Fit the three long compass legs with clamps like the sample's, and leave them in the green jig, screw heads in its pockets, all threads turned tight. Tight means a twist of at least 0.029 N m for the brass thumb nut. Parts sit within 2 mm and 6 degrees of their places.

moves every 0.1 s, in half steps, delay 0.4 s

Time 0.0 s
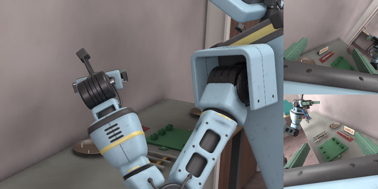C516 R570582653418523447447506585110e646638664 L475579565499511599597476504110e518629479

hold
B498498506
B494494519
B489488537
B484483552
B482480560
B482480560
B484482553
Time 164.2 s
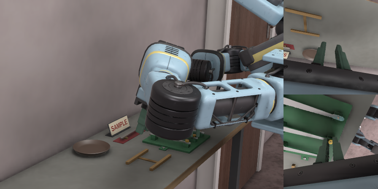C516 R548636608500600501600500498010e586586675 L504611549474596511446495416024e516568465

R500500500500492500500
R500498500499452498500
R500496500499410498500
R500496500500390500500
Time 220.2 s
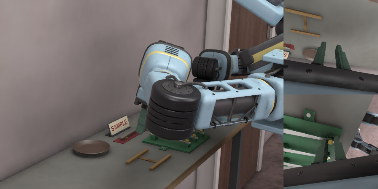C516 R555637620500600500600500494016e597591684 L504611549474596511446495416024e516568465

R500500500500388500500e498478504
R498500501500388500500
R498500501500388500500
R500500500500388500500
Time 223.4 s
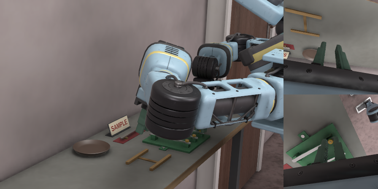C516 R555636620500600500565500424011e595576686 L504611549474596511446495416024e516568465

R500502500502472499500
R500506500
R500506500500522500500
R500506500498572501500
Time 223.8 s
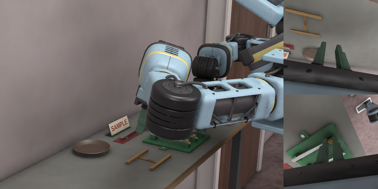C516 R555637620500600500567500426010e595576686 L504611549474596511446495416024e516568465

R500508500500604500500
R500508500500616500500e500508500
R500508500500618500500
R500508500498618501500
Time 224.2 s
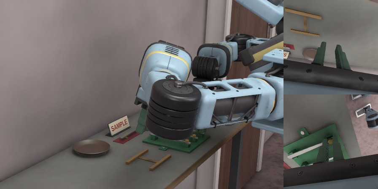C516 R555637620500600501571501430010e595576685 L504611549474596511446495416024e516568465

R500508500498618501500
R500508500498620501500
R500508500499618498500e501508502
R500508500499618498500e501508502
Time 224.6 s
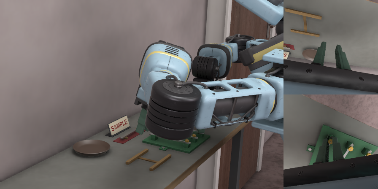C516 R555637620500600501498501400010e595577685 L504611549474596511446495416024e516568465

R502508499500618500500
R502508499501620502500
R502508499498618501500
R500508500498618501500
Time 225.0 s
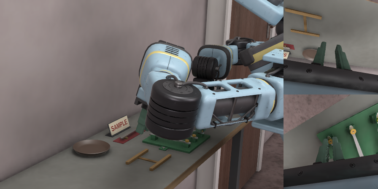C516 R555637620500600500423500437010e595579686 L504611549474596511446495416024e516568465

R500508500500620500500
R500508500500620500500
R500508500500618500500e502512499
R500508500500618500500
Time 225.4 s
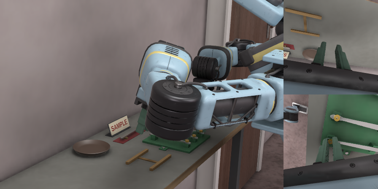C516 R555637620500600501402500518010e596582686 L504611549474596511446495416024e516569465

R500508500500618500500
R500508500500620500500
R500508500500618500500
R500508500500618500500
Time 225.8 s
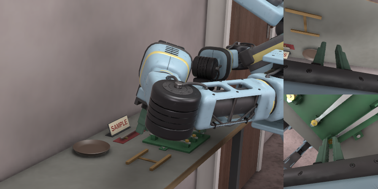C516 R555637620500600500451500587010e596585685 L504611549474596511446495416024e516568465

R500508500500620500500e502514496
R500508500500620500500
R500508500500618500500
R501508502500618500500
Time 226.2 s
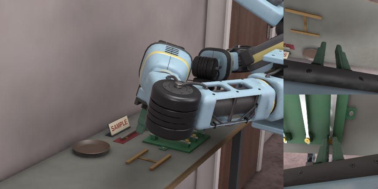C516 R555637620500600500534500594010e596588685 L504611549474596511446495416024e516568465

R501508502500592500500
R501508502500546497500
hold
hold
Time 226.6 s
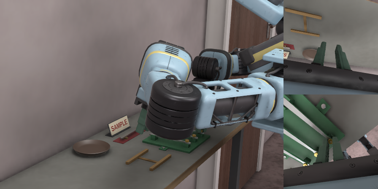C516 R555637620499600500594501534010e597591684 L504611549474596511446495416024e516568465

R503504500500502500500
R503502500500502500510
R500500500500502500508
R500500500
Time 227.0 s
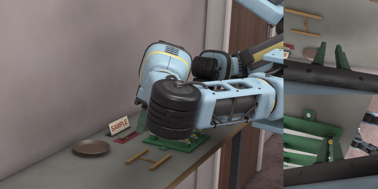C516 R555637620500600500600500494010e597593683 L504611549474596511446495416024e516568465

hold
hold
hold
R500494500
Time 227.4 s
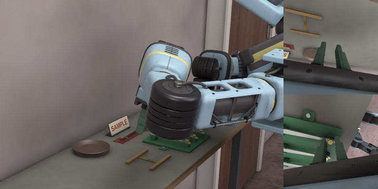C516 R555637620500600500600500493019e597593684 L504611549474596511446495416024e516568465

R500484500500498500500
R500468500500486500500e492474503
R499452498500470500509e489454506
R493438498499450506500e491446504
R485432496500436513521
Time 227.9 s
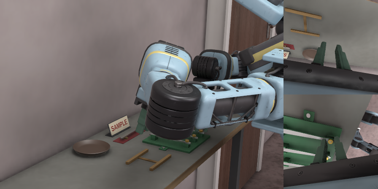C516 R555636620500600500600500493018e597593684 L504611549474596511446495416024e516568465

R479434496503430518500
R478436494506428521513
R475434494507428522500
R475434494510430523512
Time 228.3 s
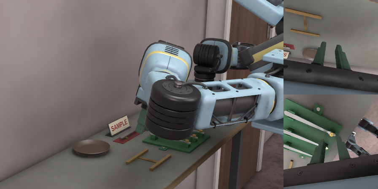C516 R554625619497600500598503521034e595585684 L504611549474596511446495416024e516568465

R477436493514430522500
R478440494516436521504
R482454496512450516500
R489472498507468510500
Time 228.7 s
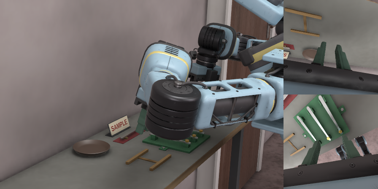C516 R549610618481598499572515568060e595576685 L504611549474596511446495416024e516568465

R494486499504484505500
hold
hold
hold
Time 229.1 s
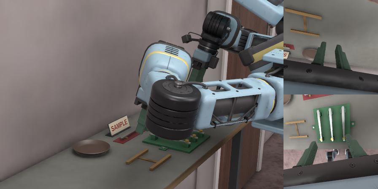C516 R545599617469595498535514593069e594570685 L504611549474596511446495416024e516568465

hold
hold
hold
hold
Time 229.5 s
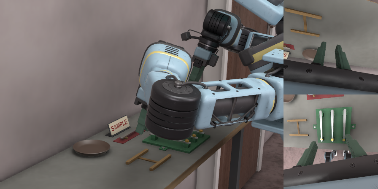C516 R545598617468595497531513594069e594569685 L504611549474596511446495416024e516568465

hold
hold
hold
hold
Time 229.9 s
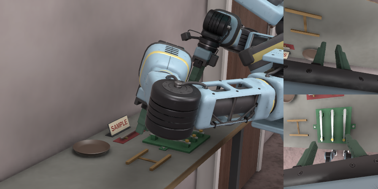C516 R545598617468595497531513594069e594569685 L504611549474596511446495416024e516568465

hold
hold
hold
hold
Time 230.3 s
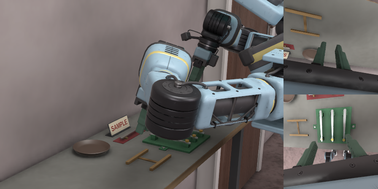C516 R545598617468595497531513594069e594569685 L504611549474596511446495416024e516568465

done
